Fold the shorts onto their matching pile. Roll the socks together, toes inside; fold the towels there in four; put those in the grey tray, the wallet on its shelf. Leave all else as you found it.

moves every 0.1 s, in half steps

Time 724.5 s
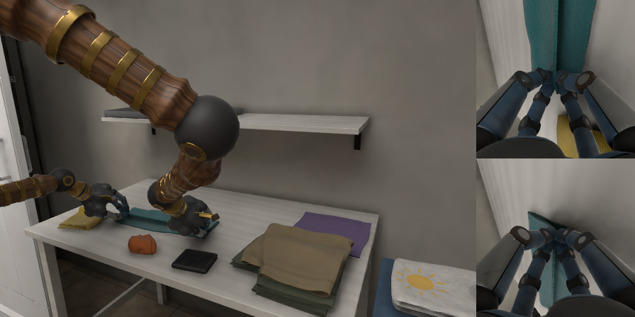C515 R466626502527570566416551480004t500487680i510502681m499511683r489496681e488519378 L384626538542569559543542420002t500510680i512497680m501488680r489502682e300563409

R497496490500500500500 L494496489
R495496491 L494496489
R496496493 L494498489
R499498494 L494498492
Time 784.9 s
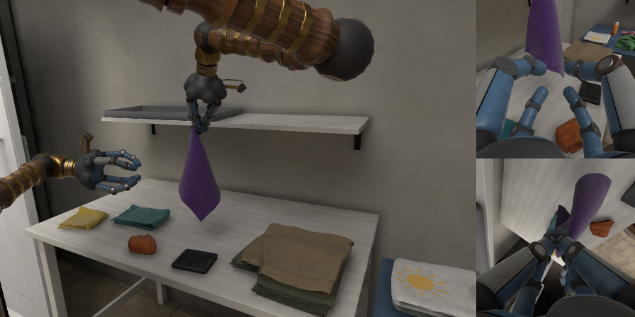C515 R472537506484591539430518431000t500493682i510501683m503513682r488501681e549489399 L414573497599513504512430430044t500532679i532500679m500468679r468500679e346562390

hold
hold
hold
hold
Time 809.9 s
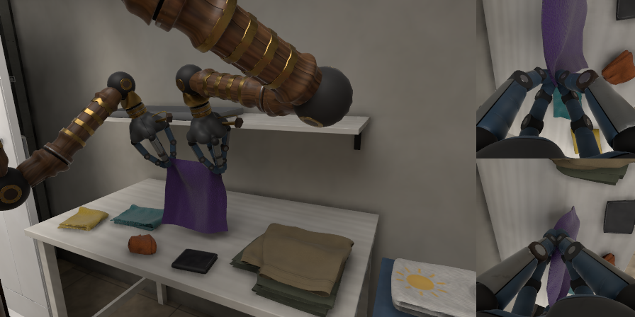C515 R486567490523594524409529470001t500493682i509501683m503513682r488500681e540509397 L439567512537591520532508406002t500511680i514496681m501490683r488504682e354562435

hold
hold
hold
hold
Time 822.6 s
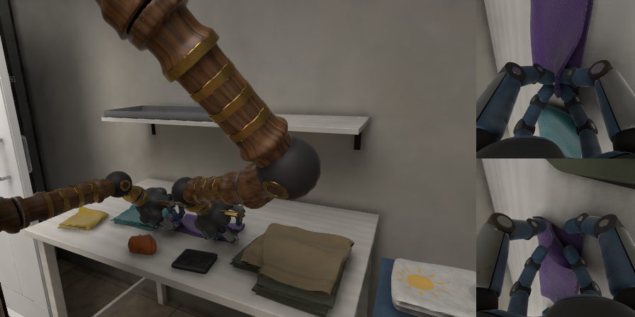C515 R491625498538571560417555488046t500467679i533500679m500533679r467500679e522537378 L441625519548569554538539416013t500517675i515500673m501485673r485501673e345564398

R497496499 L497496499t500504503i506500504m499494504r494499504
R496494497 L495494496t500503502i505500503m500495503r494500503
R495490494 L494492492t500507503i508500504m500492504r492500504
R491486487 L490488489
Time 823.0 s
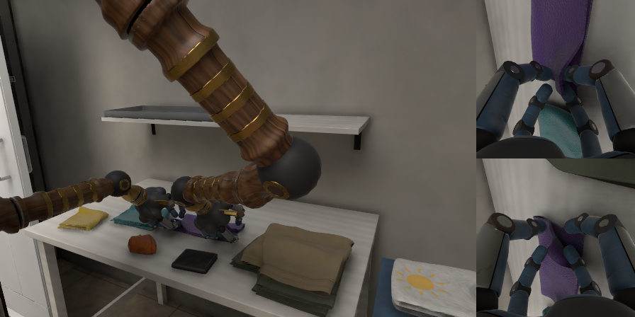C515 R491624497538571560417555488046t500467679i533500679m500533679r467500679e522537378 L441625518548569554538539416026t500523678i522500677m500478677r478500677e344564397

R489482483 L486482487t500504501i505500502
R488480481 L485480483e501496477
R487480484 L485480483r499500500
R488480486 L486480487
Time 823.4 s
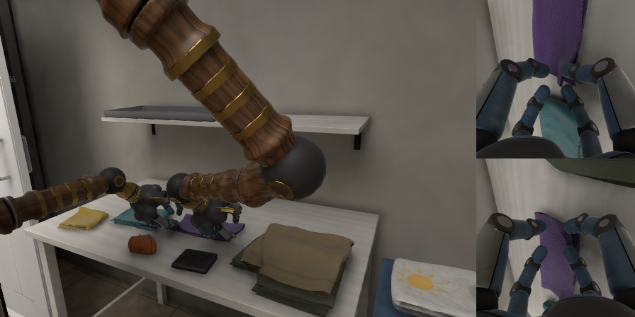C515 R488620494538570560417555488046t500467679i533500679m500533679r467500679e524536376 L438621515548569554538539416034t500527679i526500679m500473679r474500679e344563392

R488478486 L489478488
R489476488 L487478489
R491476487 L487476489
R491476487 L489476488
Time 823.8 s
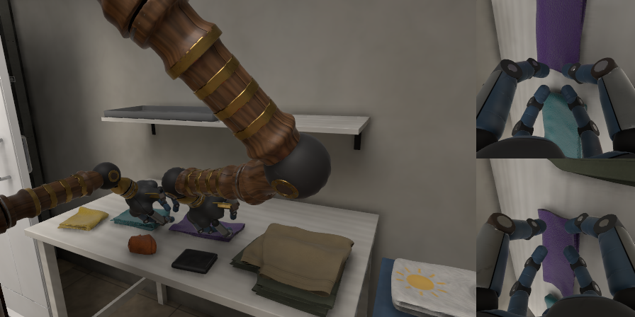C515 R487616491538570560417555488046t500467679i533500679m500533679r467500679e525535374 L436616513548569554538539416034t500527679i526500679m500473679r473500679e343562388

R491476487 L490476489e490498494
R492476489 L491476491e486500498
R491474491 L490476489e487500498
R491474491 L489474492e491498496
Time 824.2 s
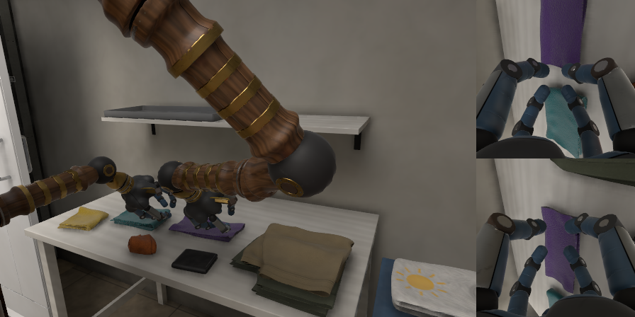C515 R485610488538570560417555488046t500467679i533500679m500533679r467500679e527534373 L434611510548569554538539416034t500527679i526500679m500473679r473500679e340561386

R493474490 L491474491
R493474490 L491474491
R493474490 L492474493
R494472492 L492474493
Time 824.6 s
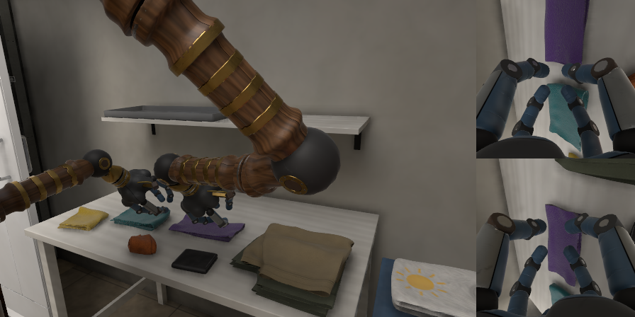C515 R484605487538571560417555488046t500467679i533500679m500533679r467500679e528533372 L432606509548569554538539416034t500527679i526500679m500473679r473500679e339561384

R495472494 L493474495
R495474496 L495476496
R495478496 L495478496
R495482496 L495482496
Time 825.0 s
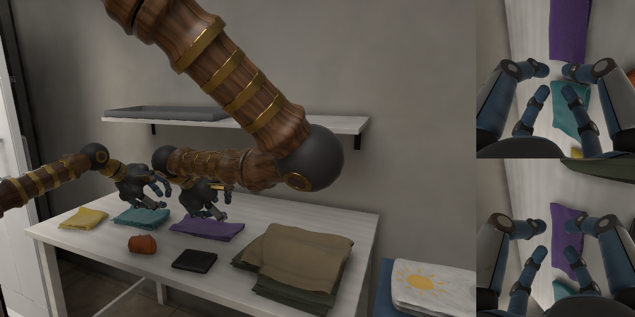C515 R483600485538570560417555488046t500467679i533500679m500533679r467500679e529532372 L431600508548569554538539416034t500527679i526500679m500473679r473500679e339560383

R496488497 L496486497
R497492499
hold
hold
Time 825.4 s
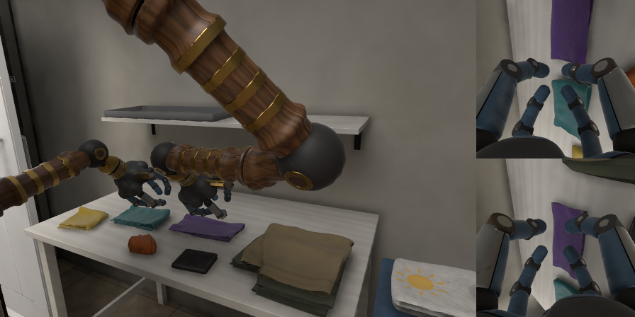C515 R483598485538571560417555488046t500467679i533500679m500533679r467500679e530531372 L431598507548569554538539416034t500527679i526500679m500473679r473500679e339560383

L497498499
Lt500507502i510500503m500493502r490500504
Lt500530508i545500508m500470507r468500508
Lt500553507i587500498m500451507r424500502
Lt500566499i601500478m500433499r405500484
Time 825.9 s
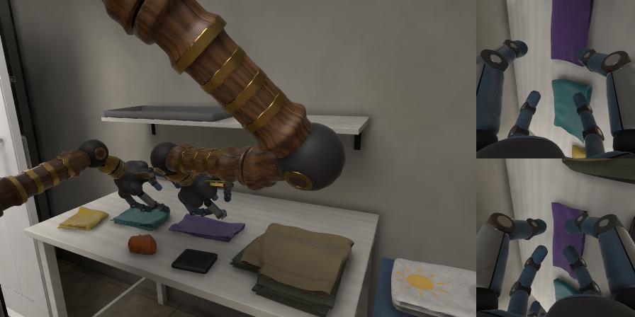C515 R483598485538570560417555488046t500467679i533500679m500533679r467500679e530531372 L431598507548569554538539416112t500568687i588500686m500437687r422500688e339560383

Lt500548494i566500478r416500471
Lt500529493i531500484m500464492r451500474
Lt500513496i516500488
Lt500507498i511500491r492500494
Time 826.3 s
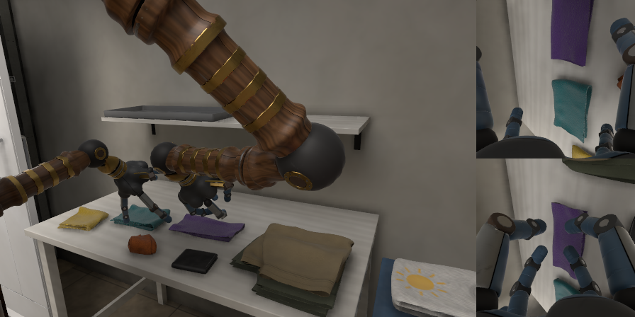C515 R483598485538570560417555488046t500467679i533500679m500533679r467500679e530531372 L431598507548569554538539416195t500608680i639500664m500393680r357500660e339560383

Li506500495
R500496496 L500498500t500488500i505500495m500504500
R507492492 L504496500498498501500t500486500m500511500
R513488486502500504500 L511494499495494503500t500489499i503500497m500512500
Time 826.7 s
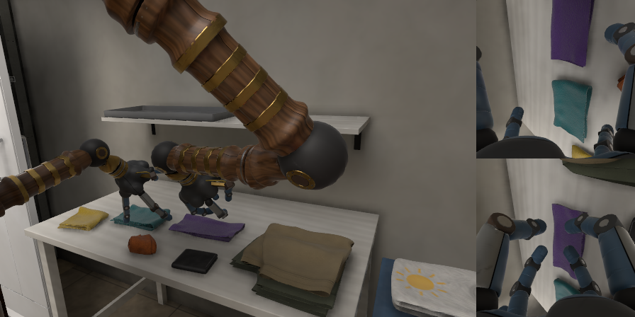C515 R484597484538571560417555488046t500467679i533500679m500533679r467500679e530531371 L432598507547570554539539416180t500598679i642500661m500399679r356500659e339561384

R521486480501500506500 L515492499492492502500t500494499m500511499
R526482477501500506500 L518490500492492502500t500495500m500511500
R528480476499500507500e524476460 L520490499492492502500t500495500m500511500
R527480474499500507500 L518490500492490502500t500494500m500512500
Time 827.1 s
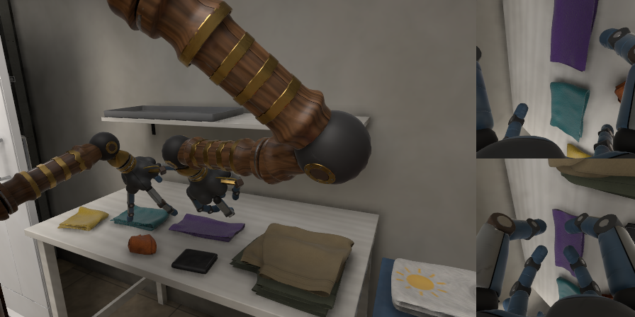C515 R490593479534572560414550488046t500467679i533500679m500533679r467500679e536526364 L436596507542574553544534417159t500591679i642500661m500412679r356500659e342562389

R526482475501500506500 L518490500490490503500t500493500m500511500
R526482475501500506500 L521490501490492503500t500493500m500511500
R526482475499500507500 L521492501491492505500t500492500m500512500
R526480475500500509500 L521492501491490505500t500492500m500512500
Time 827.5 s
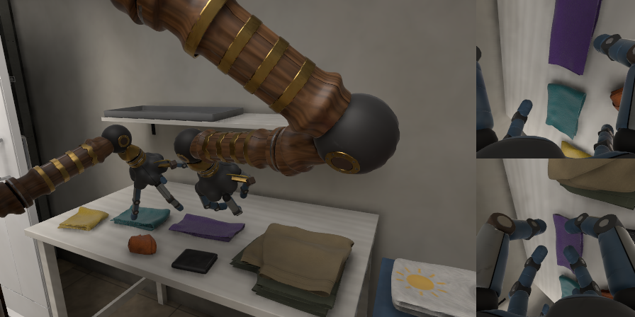C515 R496589474530574560412545489046t500467679i533500679m500533679r467500679e541519355 L441594508536578550549530418136t500582679i642500661m500427679r356500659e345563397

R526482475500500509500 L522492500490490503500t500492500m500512500
R523482475500500509500 L522492500490490503500t500492500m500512500
R524482476499500507500 L521494501490490503500t500492500m500512500
R524484476501500506500 L522496500490490503500t500492500m500512500
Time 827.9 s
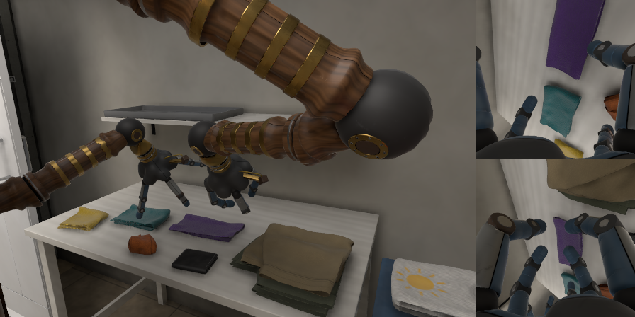C515 R502586468526576560409540489046t500467679i533500679m500533679r467500679e545512346 L446594508530583547555525421111t500571679i642500661m500441679r356500659e348564408

R521486475502500508500 L522494500489490501500t500489500m500512500
R521486476500500509500 L522494500489492501500t500488500m500512500
R519488476500500509500e510470463 L522496500488492504500t500488500m500512500
R518490479499500507500e508474464 L522498500488490504500t500488500m500513500
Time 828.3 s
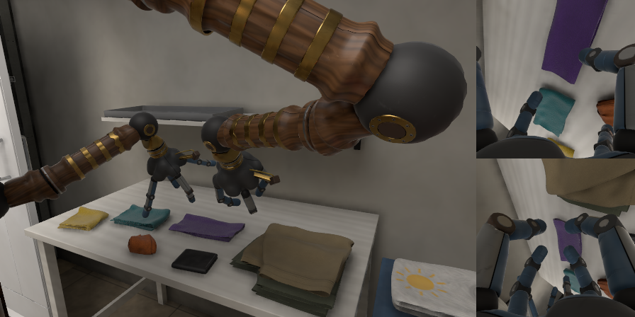C515 R506584464521576561407534489046t500467679i533500679m500533679r467500679e548505338 L451593508526586543560521423086t500559679i642500661m500454679r356500659e352564420

R518490477499500507500 L522498500490490503500t500488500m500513500
R516490478501500506500 L524498499490490503500t500488500m500512500
R513492477501500506500 L524498499490490503500t500488500m500506500
R513492477501500506500 L525498500490490503500t500487500m500504500
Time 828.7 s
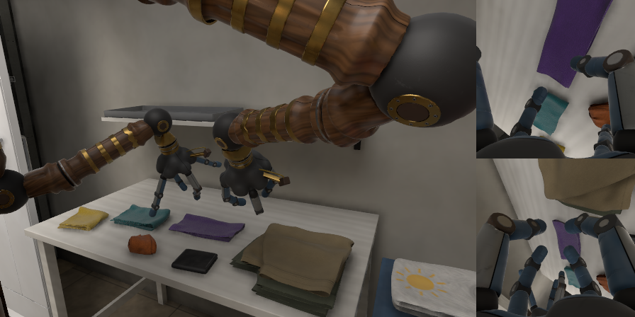C515 R511582459517577561405529490046t500467679i533500679m500533679r467500679e549499330 L457593507519590538567517427054t500541679i642500661m500467679r356500659e356563431

R514492479501498506500 L527500500490490503500t500487500
R514494479500498504500 L527502500488490504500t500498499m500507498r499500499
R511494478500500504500 L527502500488490504500t500498500m500501500r498500498
R509494482500500504500 L521502498492494502500t500498500i505500496
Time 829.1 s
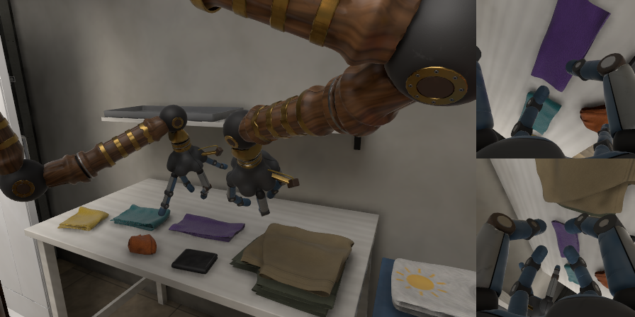C515 R514581455514578561404526489046t500467679i533500679m500533679r467500679e549493324 L463594507514593533571514431044t500535679i642500661m500471678r357500660e363560442

R503496489 L508500498496498500500m500498500r497500497
hold
Lt500499500i501500499
Lr496500496
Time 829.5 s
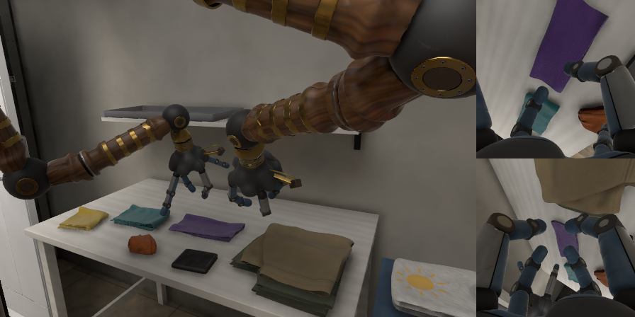C515 R514581453513578561404525489046t500467679i533500679m500533679r467500679e550491323 L464594507513594531572513432042t500531679i646500657m500470679r357500660e364559444

R497498499
L500500500
R503496492499500503500 L511502499496496502500
R509494482500500504500 L521504498492492502500
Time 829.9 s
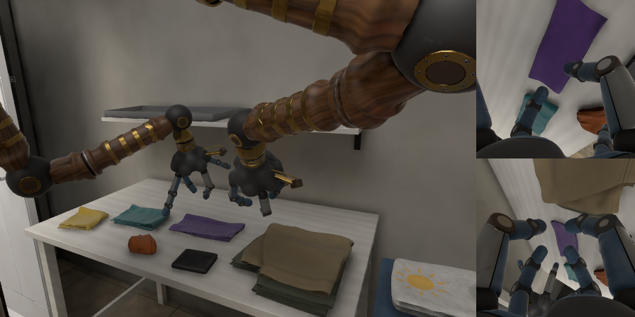C515 R515580453512578561404524489046t500467679i533500679m500533679r467500679e550490322 L466595507512594530573512432042t500531679i646500657m500470679r357500660e365558445

R511494478501500506500 L529504499492490502500
R510494477501500506500 L530506498490490503500
R511492478501500506500 L529506499490488503500
R509494479501500506500 L527506500490490503500
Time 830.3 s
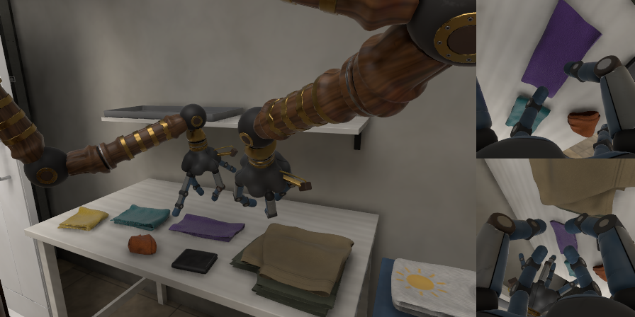C515 R518579448508578562402519489046t500467679i533500679m500533679r467500679e550484317 L473597507507597524579509439042t500531679i646500657m500470679r357500660e372554453

R509494479500500504500 L526508498490490503500e534476534
R508494480500500504500 L526508498489490501500
R508494480501500506500 L526508498489490501500
R508496480501500506500 L526510498490490503500
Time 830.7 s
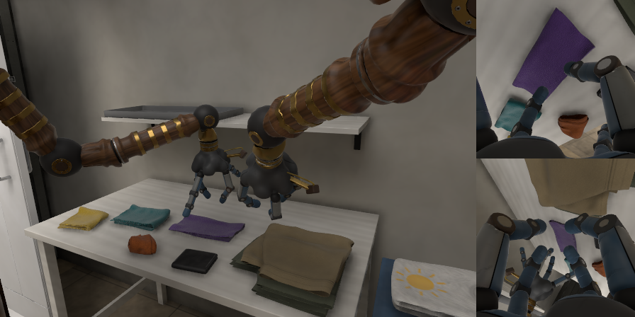C515 R520578443505578562402515490046t500467679i533500679m500533679r467500679e549479312 L479599506503599517583507445042t500531679i646500657m500470679r357500660e380549459

R506496481498500505500 L524510499490490503500
R505496484498500505500 L522512500492490502500
R505496484501500506500 L522512500491490500500
R505496484501500506500 L522512500489492501500
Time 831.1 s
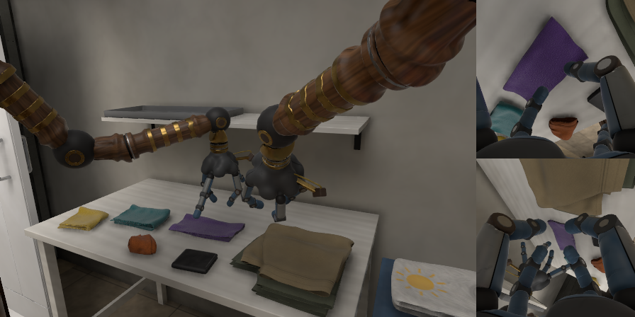C515 R522578440502579562401511490046t500467679i533500679m500533679r467500679e549473310 L485602506500599510587506450042t500531679i646500657m500470679r357500660e387544462

R503496485500498504500 L520512499490492503500
R503498485500498504500 L517514498492490502500
R503498485500500504500 L515518499492490502500
R503498485500500504500 L517520498494494501500
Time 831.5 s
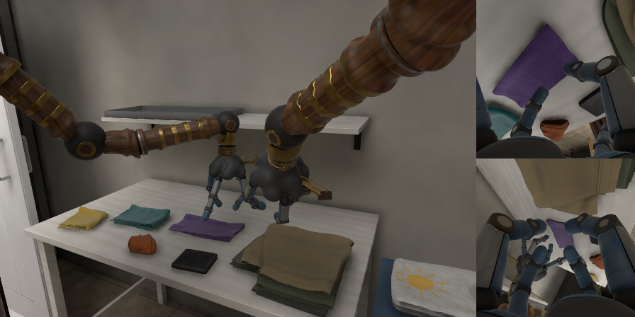C515 R523578437499579562401507489046t500467679i533500679m500533679r467500679e550468308 L489606506496600503590505457042t500531679i646500657m500470679r357500660e394539464

R502498487 L514526497498498501500
R501498488 L512532498
R497498490 L509534500
R498498492 L508534498502500499500
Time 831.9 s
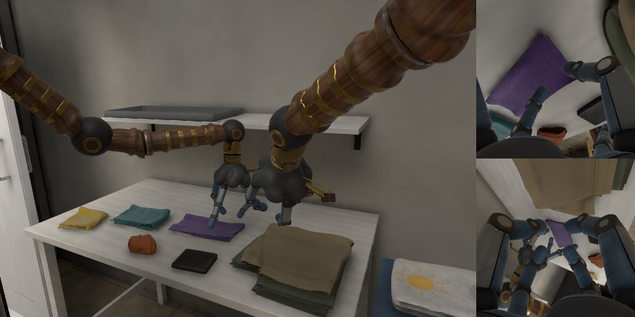C515 R524578434498579562401506489046t500467679i533500679m500533679r467500679e549466307 L493614506495600502590505457042t500531679i646500657m500470679r357500660e399536465

R499498494 L505532497
R499498494 L504528498
L504522498500500500500
R498498496 L502514499
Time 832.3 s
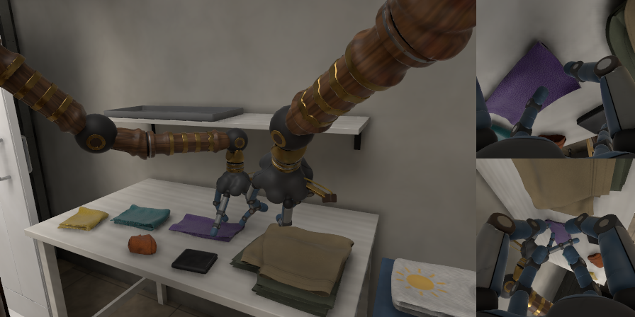C515 R524578434498579562401506489046t500467679i533500679m500533679r467500679e549465306 L494620505494600502590506458042t500531679i646500657m500470679r357500660e402534464

L500504500502500499500
hold
hold
L496498500
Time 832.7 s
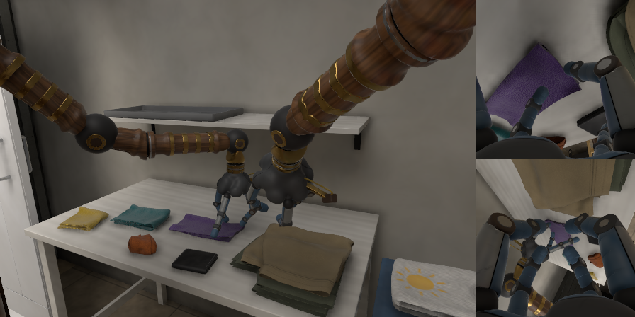C515 R524578433498579562401506489046t500467679i533500679m500533679r467500679e549465306 L495621505494600503590506458042t500531679i646500657m500470679r357500660e403534464

hold
hold
L497502499
L496506497
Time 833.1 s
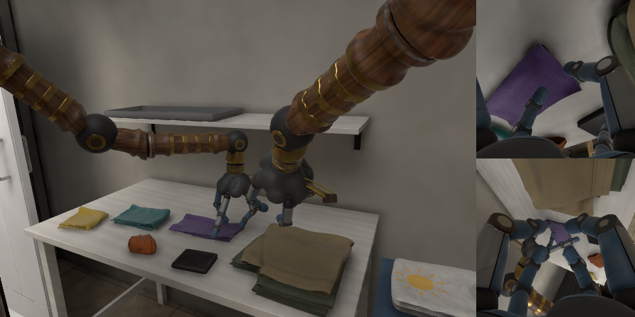C515 R524578433498579562401506489046t500467679i533500679m500533679r467500679e549465306 L494622506494600503590506458042t500531679i646500657m500470679r357500660e403534464

L496512497
L495516498
L495518498
L495518498
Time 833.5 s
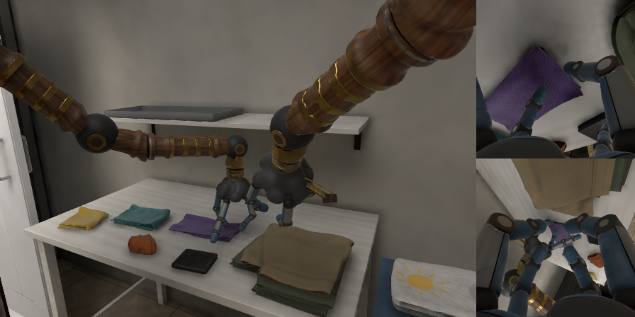C515 R524578433498579562401506489046t500467679i533500679m500533679r467500679e549465306 L494626505494600503590506458042t500531679i646500657m500470679r357500660e403534463

L496514497
L495512498
L496510500
L496506500
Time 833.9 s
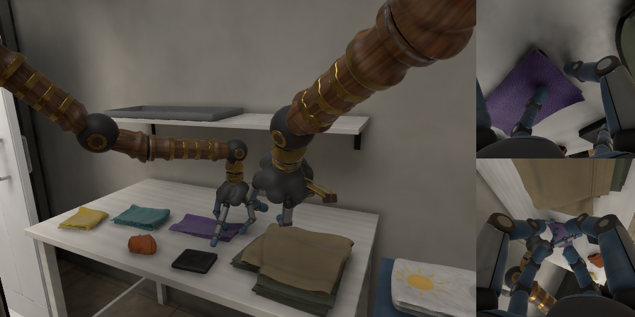C515 R524578433498579562401506489046t500467679i533500679m500533679r467500679e549465306 L494629505494600503590506458042t500531679i646500657m500470678r357500660e404534463

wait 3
Lm500499501
hold
L497502499
L497504499
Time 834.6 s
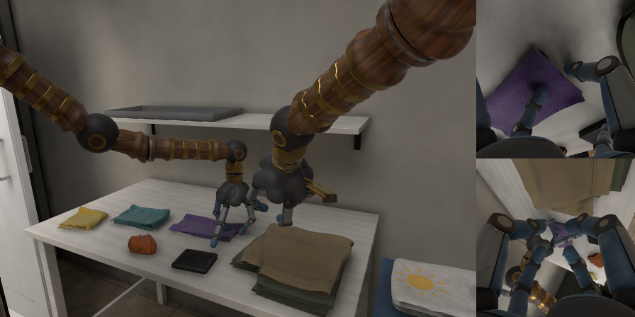C515 R524578433498579562401506489046t500467679i533500679m500533679r467500679e549465306 L494630505494600503590506458042t500531679i646500657m500469679r357500660e404534463

L496504497
L496504497
L496504497
L497504499
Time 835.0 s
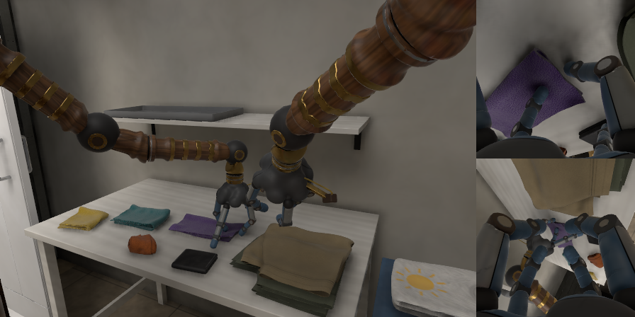C515 R524578433498579562401506489046t500467679i533500679m500533679r467500679e549465306 L494630505494600503590507458042t500531679i646500657m500470679r357500660e405533463

L497506499
hold
L495506498
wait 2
Lt500495500m501504500r497500497
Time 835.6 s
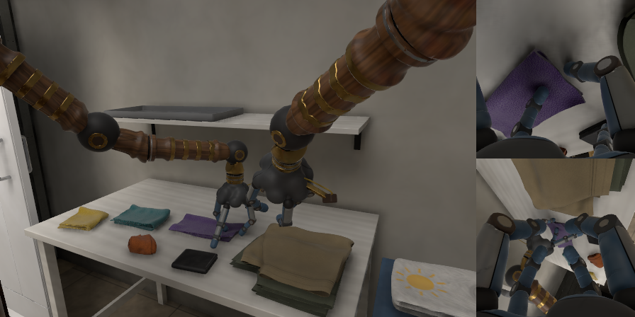C515 R524578433498579562401506489046t500467679i533500679m500533679r467500679e549465306 L494630505494600503590507458041t500530679i646500657m499470679r357500660e405533463

L491506500497500499500m501505500
L488506499t500495500
L490506498500498500500t500495500m500498500
Lt500495500
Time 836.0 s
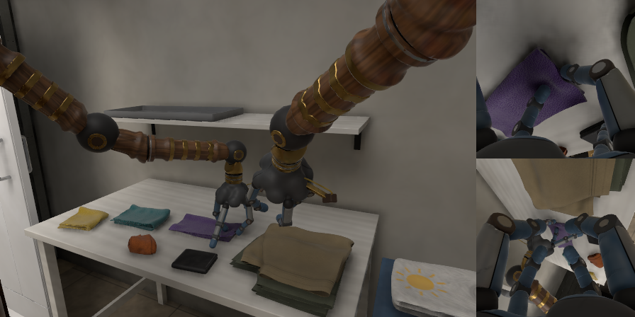C515 R524578433498579562401506489046t500467679i533500679m500533679r467500679e549465306 L493630506494600503591507458031t500524679i646500657m500474678r357500661e404533463

L493506499501500502500t500495500m500496501
L491504500t500496500
L491504500502500504500t500496501
L489504501t500496501
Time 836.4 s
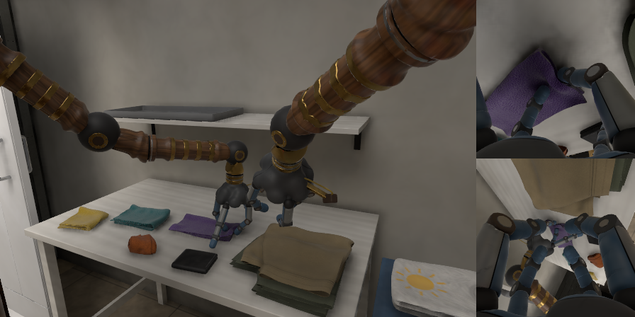C515 R524578433498579562401506489046t500467679i533500679m500533679r467500679e549465306 L493630506493600504590508458026t500518679i646500657m500473677r358500661e405533463

L488506499500500504500t500496500
L488506499501500506500t500495500
L490506498503500505500t500495500
L491504500504500507500t500496500
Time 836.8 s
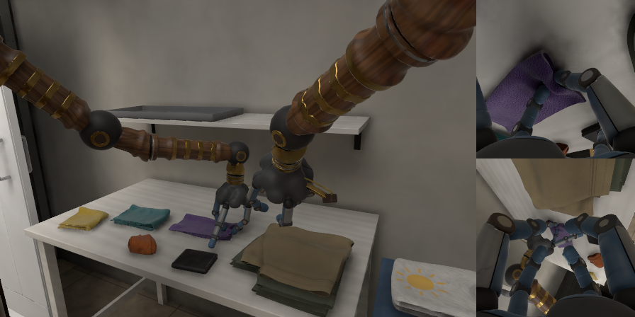C515 R524578433498579562401506489046t500467679i533500679m500533679r467500679e549465306 L492630506489599505590512458018t500510678i646500657m500473678r358500661e406532463

L491504500504500507500t500496500
L493504499503500505500t500497501
Lt500497501
L492504497t500496502
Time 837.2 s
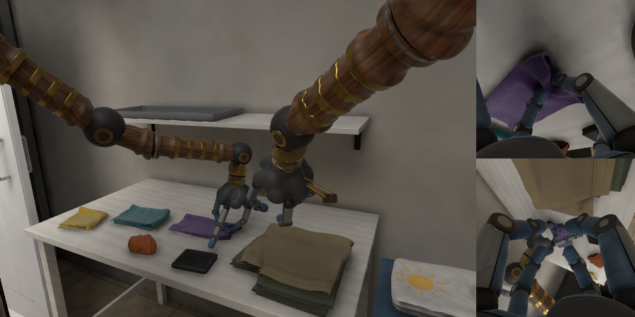C515 R524578433498579562401506489046t500467679i533500679m500533679r467500679e549465306 L491631507486599507590516458013t500505679i646500657m500472678r358500661e409530463

L492506497t500495501m500502500r497500497
Lt500494496i496500503m500511496r499500499
L493506499t500490491i493500506m500519491r503500502
Lt500489490i492500506m500521490r506500505
